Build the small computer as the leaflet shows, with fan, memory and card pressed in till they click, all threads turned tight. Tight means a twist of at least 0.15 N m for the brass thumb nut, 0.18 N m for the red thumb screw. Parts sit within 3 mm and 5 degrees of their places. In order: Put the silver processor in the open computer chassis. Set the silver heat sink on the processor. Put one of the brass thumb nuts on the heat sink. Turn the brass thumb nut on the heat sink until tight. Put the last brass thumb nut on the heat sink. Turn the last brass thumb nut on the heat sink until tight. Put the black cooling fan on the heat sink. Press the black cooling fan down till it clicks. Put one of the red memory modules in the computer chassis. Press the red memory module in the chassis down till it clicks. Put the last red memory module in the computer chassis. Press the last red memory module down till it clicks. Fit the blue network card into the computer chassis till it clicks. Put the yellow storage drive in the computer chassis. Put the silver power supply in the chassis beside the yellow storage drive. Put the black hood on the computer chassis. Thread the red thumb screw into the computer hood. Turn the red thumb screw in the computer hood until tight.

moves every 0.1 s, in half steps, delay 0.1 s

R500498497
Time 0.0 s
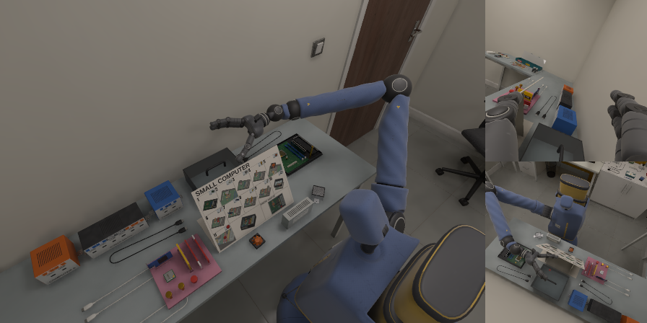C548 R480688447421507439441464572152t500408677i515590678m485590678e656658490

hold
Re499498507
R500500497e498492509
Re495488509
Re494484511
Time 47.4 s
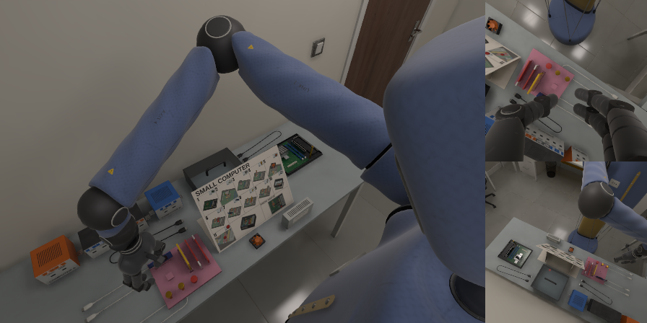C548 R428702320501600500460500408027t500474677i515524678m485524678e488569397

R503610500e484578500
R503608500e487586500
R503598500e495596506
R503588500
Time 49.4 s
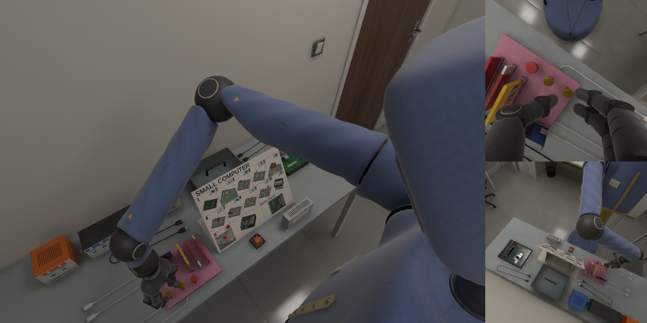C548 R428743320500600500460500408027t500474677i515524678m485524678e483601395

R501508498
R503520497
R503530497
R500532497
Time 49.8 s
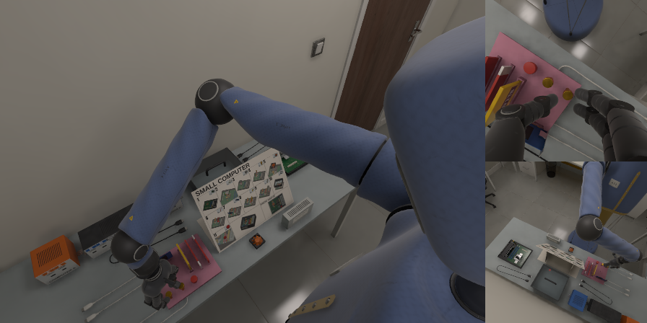C548 R428746320500600500460500408027t500474677i515524678m485524678e482603395

R501526498e497518495
R501518498
hold
R500500497
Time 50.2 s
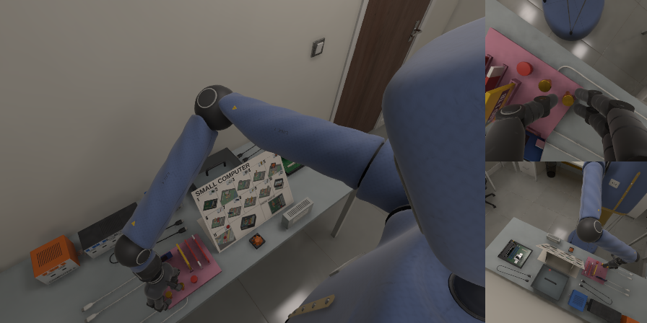C548 R428752320500600500460500408027t500474677i515524678m485524678e482607394

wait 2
Rt500504500i500497500m500497500
Rt500505500i500496500m500496500
Rt500505500i500496500m500496500
Rt500505500i500496500m500496500
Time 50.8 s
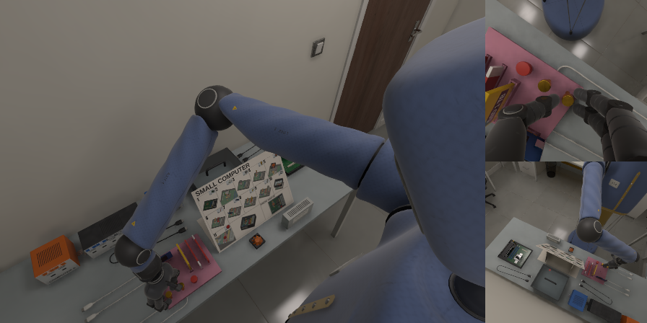C548 R428752320500600500460500408021t500478677i515522678m485522678e482607394

Rt500505500i500496500m500496500
Rt500505500i500496500m500496500
Rt500505500i500496500m500496500
Rt500500499i500496500m500501500
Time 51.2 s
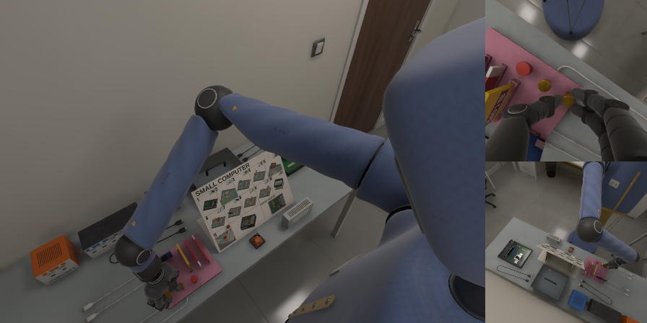C548 R428752320500600500460500408012t500483677i515517678m485518678e482607394

R501500498t500501499i500501500m500499500
Rt500506498i500498499m500496499
Rt500510497i500495498m500493498
Ri500494498
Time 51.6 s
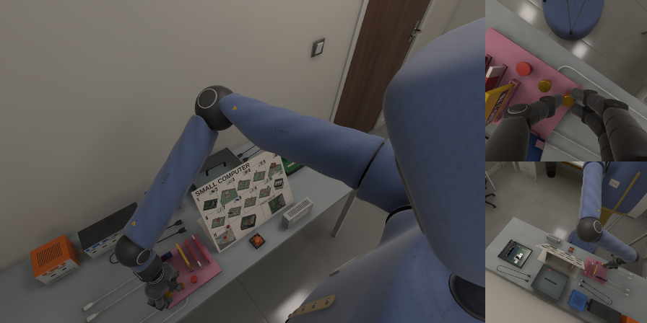C548 R428752320500600500460500408011t500484676i515517678m485518678e482607394

Rm500493497
Ri500494498m500492497
hold
Rt500508497i500493498
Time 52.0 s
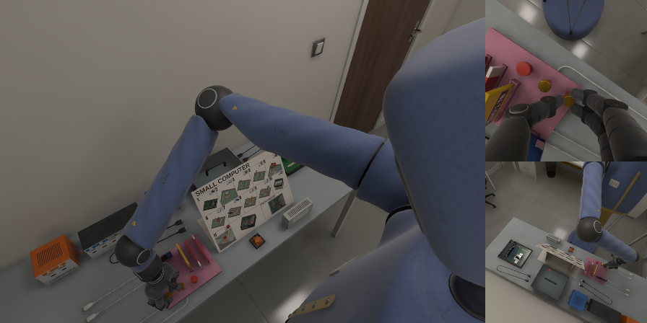C548 R428752320500600500460500408009t500485676i515516678m485517678e482607394

hold
R500494497m500492497
R500478497i500493497
R501456498t500509496
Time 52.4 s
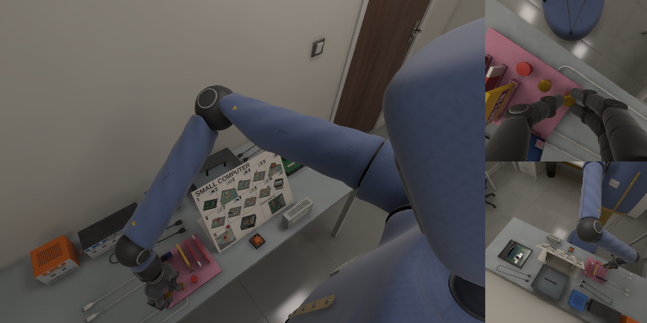C548 R428751320500600500460500408009t500485676i515516678m485517678e482607394

R499430502
R497414510500498500500m500491497
R489414535500492500500t500510496i500492497e519428521
R482426560498486499500
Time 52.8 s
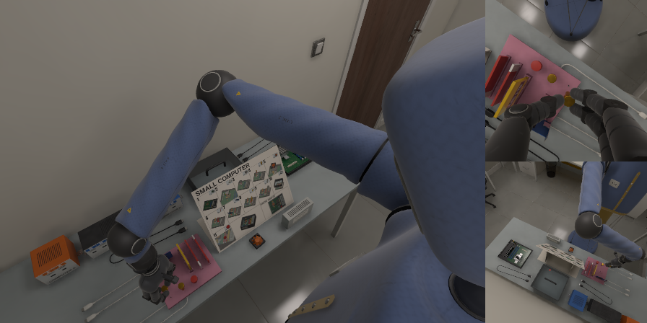C548 R428736322499600500462500408009t500485676i515516678m485517678e484598397

R476444584498482499500
R473464597501478498500
R471476603501476498500e530468527
R469484601500476500500e525470520
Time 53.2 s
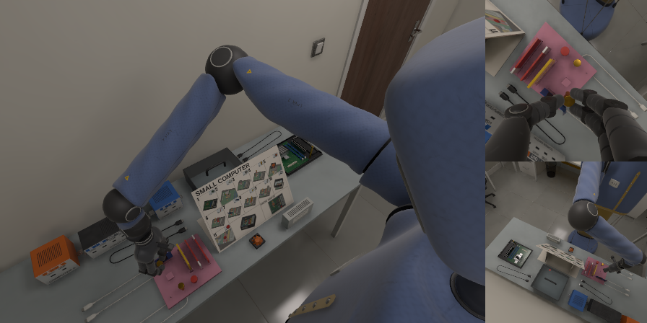C548 R422726341500600500476500403009t500485676i515516678m485517678e491585403

R472490601502476501500
R474494602502474501500
R478496603502472501500
R482496604502470501500e517488514
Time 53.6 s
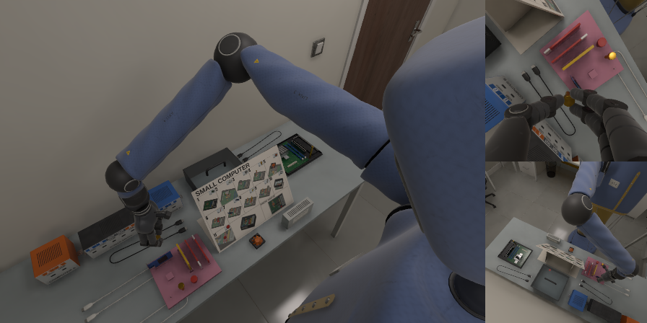C548 R416724364500600499495499400009t500485676i515516678m485517678e496580408

R491496606502470501500e517482511
R500496605502468501500e522492518
R509498603500468500500e532518531
R515496605502468501500e539514534
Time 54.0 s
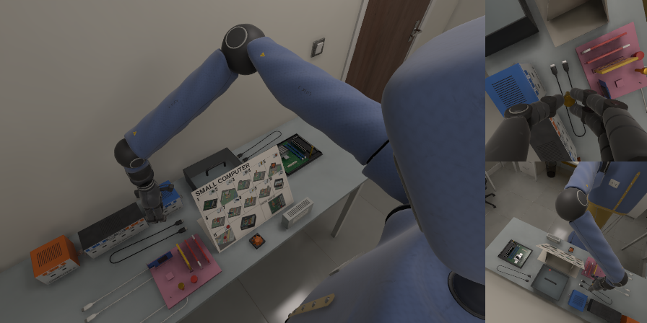C548 R414724388500600499519499402009t500485676i515516678m485517678e501576412

R525498603502466501500e539520534
R532496600503464500500e545518537
R537496597503464500500e549520538
R542496594500464500500e551518536
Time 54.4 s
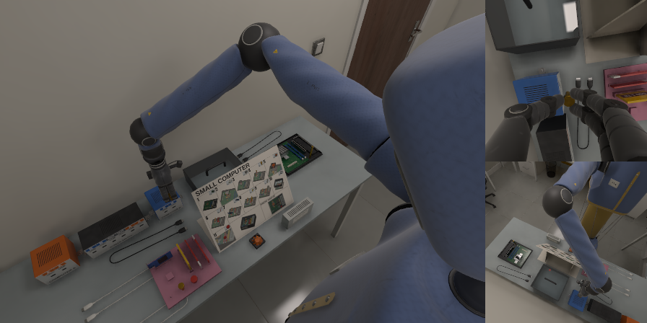C548 R419724411500600500544500410009t500485676i515516678m485517678e511579421

R546496592500464500500e555522537
R551496590503464500500e550522533
R556496587503466500500e547510528
R557496582501466498500e551516529
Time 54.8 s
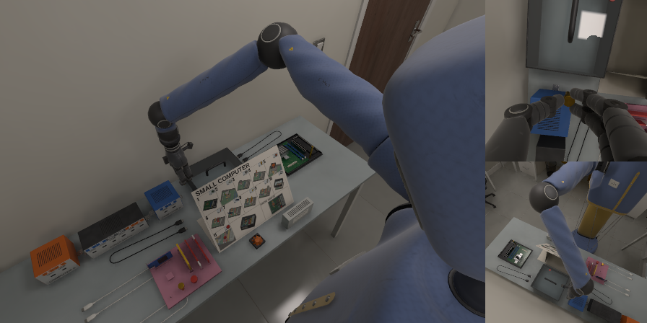C548 R429724433500600500567500426008t500485676i515516678m485517678e524582429

R559496579500464500500e556522530
R562498579500464500500e557522528
R565494579503464500500e555510524
R569496574501464498500e552514522
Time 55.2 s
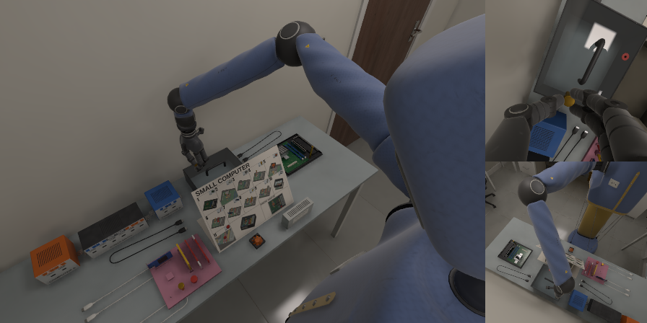C548 R443724451500600499584500446008t500485676i515516678m485517678e537584436

R573494572500464500500e561518524
R577496570500464500500e560510521
R581494568501464498500e562514519
R583494562501466498500e563512518
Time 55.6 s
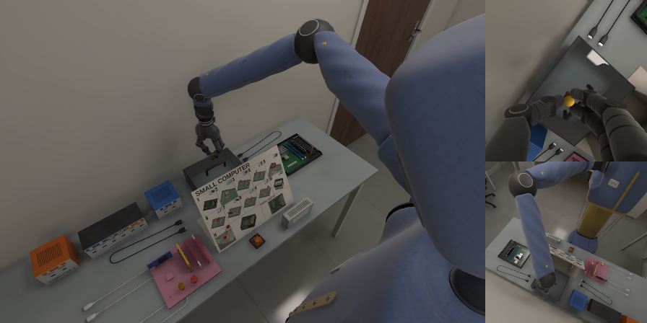C548 R457723466500600499595500468008t500485676i515516678m485517678e551585441

R589496559500466500500e564508516
R592496552500466500500e570514516
R597496545501466498500e577510513
R601496538501466498500e581514512
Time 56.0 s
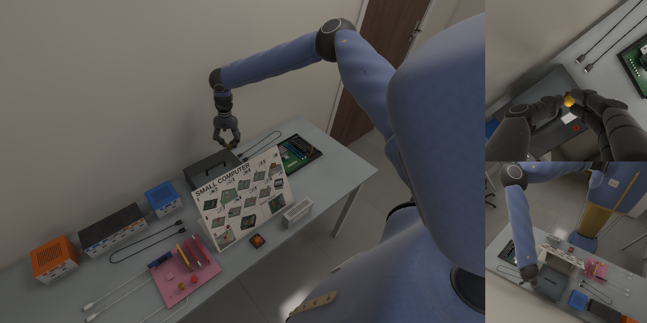C548 R476723480500600499600500494008t500485676i515516678m485517678e568587446

R603494529500468500500e588516509
R606496522500470500500
R607496515500472500500
R606496506501472498500
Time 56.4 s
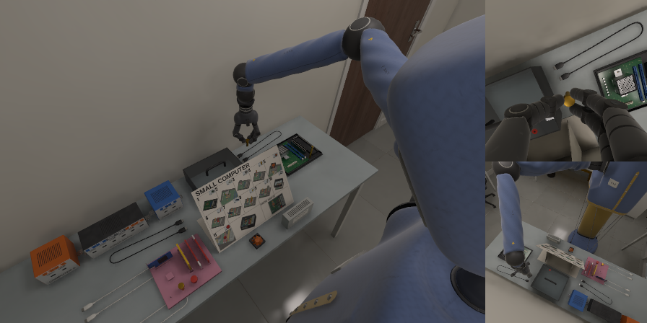C548 R501723489500600500598500522008t500485676i515516678m485517678e589587448

R608498500500472497500e593518496
R607498499498474499500
R608506500498478499500
R607512499500478500500
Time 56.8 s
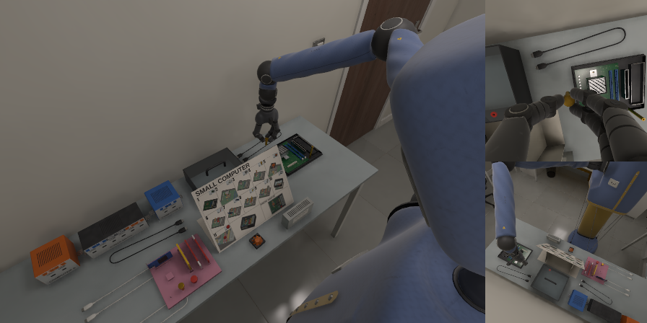C548 R522723490500600500592500539008t500485676i515516678m485517678e611588447

R605522498500480500500e584524483
R597532499500482500500e575540484
R571548498498486499500
R544558500498490499500
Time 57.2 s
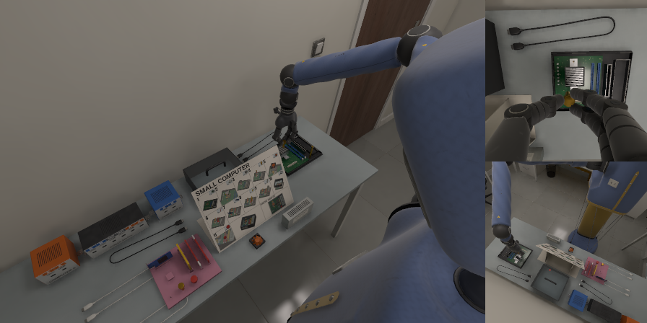C548 R545729490500600500585500553008t500485676i515516678m485517678e630592443

R518556497501496498500
R504536498
R500516497
hold
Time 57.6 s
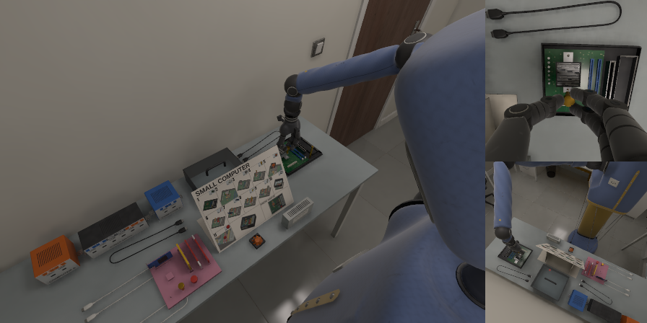C548 R551741491501600500583500556008t500485676i515516678m485517678e631597443

hold
hold
Rt500509497i500491497m500490497
hold
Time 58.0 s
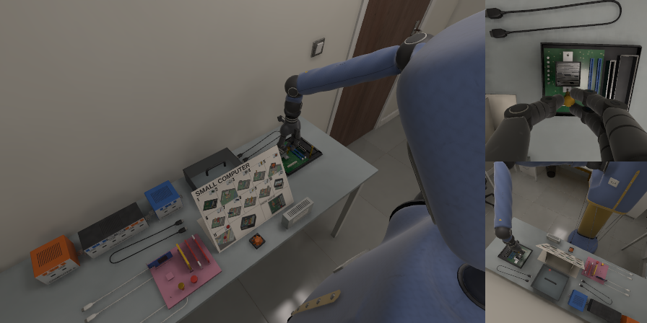C548 R551741491500600500583500556008t500485676i515516678m485517678e631598443

hold
hold
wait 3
R498494496
hold
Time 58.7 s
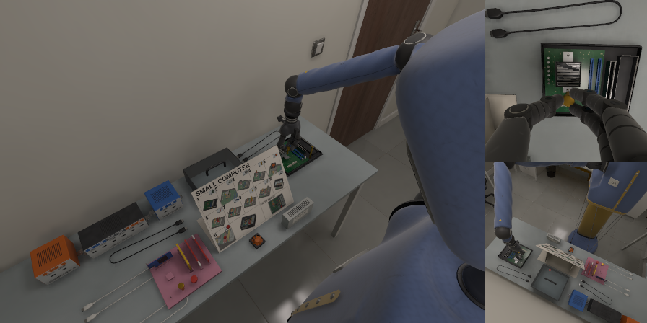C548 R551741491500600500583500556008t500485677i515515677m485516678e631598443

hold
hold
R501498498
R501502498
R501506496
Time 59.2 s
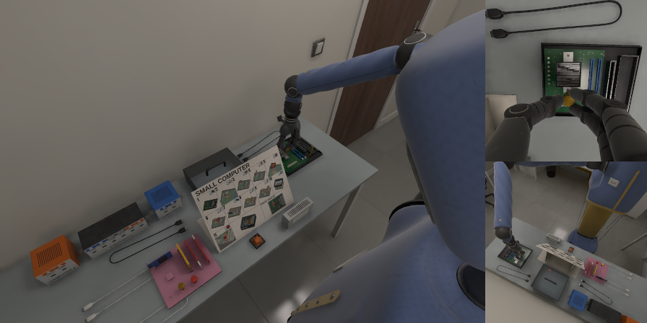C548 R551741491500600500583500556008t500485677i515515677m485516678e631598443

R501506496
R500506497
R500506497502498501500
R500504497
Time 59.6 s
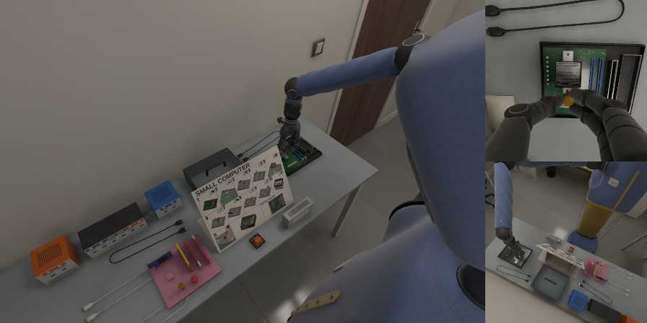C548 R551743491500600500583500556008t500485677i515515677m485516678e631599443

R500504497
R500504497
R500506497
R500504497
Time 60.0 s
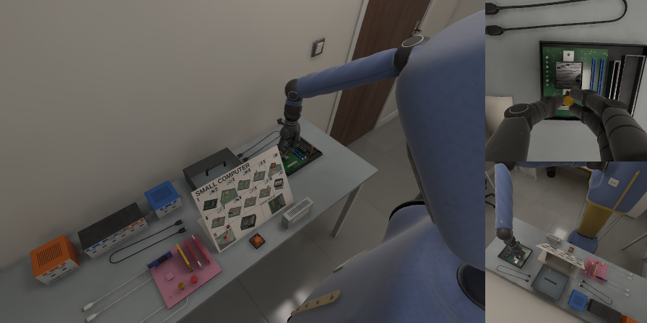C548 R551745491500600500582500557008t500485677i515515677m485516678e631600443

R501504496
R500496497
hold
hold
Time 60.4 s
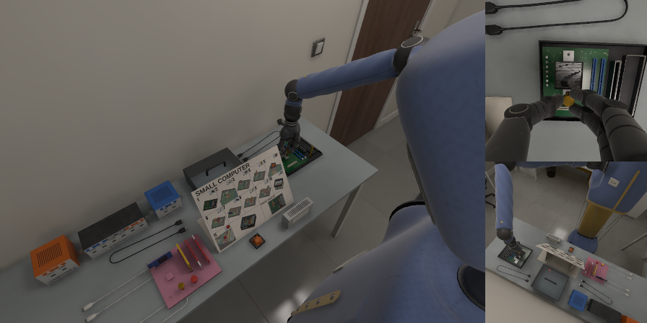C548 R551746491500600500582500557008t500485677i515515677m485516678e630600443

hold
R501496496
hold
hold
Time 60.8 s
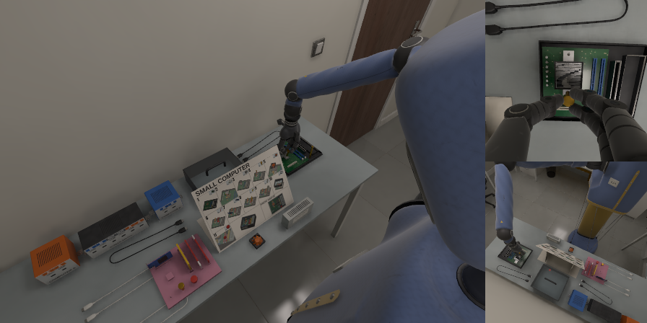C548 R551746491500600500582500557008t500485677i515515677m485516678e630600443

R498498496
R497498497
R498498496
R497498495
